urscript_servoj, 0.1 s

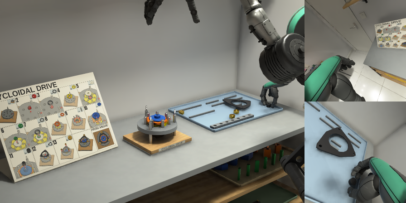R joints -49 11 66 100 51 -46 -1, 27 -676 819, 1 -1 -100, 52 -85 1, 29, tips 15 25 124, 24 68 125, 7 68 126, -10 40 66, -21 39 60. L joints 98 27 -38 79 52 -115 30, 540 188 1366, 0 1 -100, -100 0 0, 96, tips 15 12 123, 21 -106 124, 4 -106 125, -13 -107 122, -28 -104 102. Torso joints 328. Base. Camera 624 1385 1572, -2 -94 -34, -100 3 0
servoj([-0.8479, 0.1913, 1.1544, 1.7368, 0.8832, -0.8100, -0.0149]) # right
rq_move(179) # right
set_thumb([0.015, 0.025, 0.124]) # right
set_index([0.024, 0.068, 0.125]) # right
set_middle([0.007, 0.068, 0.126]) # right
set_ring([-0.010, 0.040, 0.066]) # right
set_little([-0.021, 0.039, 0.060]) # right
servoj([1.7098, 0.4684, -0.6696, 1.3833, 0.9033, -2.0092, 0.5275]) # left
rq_move(0) # left
set_thumb([0.015, 0.012, 0.123]) # left
set_index([0.021, -0.106, 0.124]) # left
set_middle([0.004, -0.106, 0.125]) # left
set_ring([-0.013, -0.107, 0.122]) # left
set_little([-0.028, -0.104, 0.102]) # left
set_torso([0.328])
set_base([0.000, 0.000, 0.0000])

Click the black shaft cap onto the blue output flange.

rq_move(203) # right
set_thumb([0.015, 0.029, 0.124]) # right
set_index([0.024, 0.064, 0.125]) # right
set_middle([0.006, 0.063, 0.126]) # right
set_base([0.000, 0.000, 0.0003])
